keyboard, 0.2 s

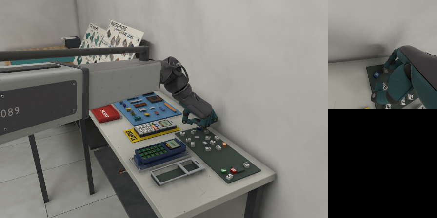R 120 457 821, -2 99 16, 96 6 -26, 19, tips 16 21 105, 17 74 105, 7 36 87, -8 32 78, -18 32 70. Base. Camera 479, 0 43 90, 100 -1 0

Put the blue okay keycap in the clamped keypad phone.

> d1 f5 w2 i1 e2
